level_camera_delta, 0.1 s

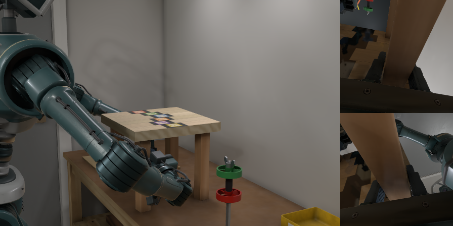R -87 370 1303, -52 -31 80, -84 0 -55, 37. L 18 365 1544, 54 -17 -82, 83 -1 55, 39. Base. Camera 549, 0 20 98, 100 0 0

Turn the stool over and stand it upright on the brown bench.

R499501500500500500533 L499502499500500501531 B500500500
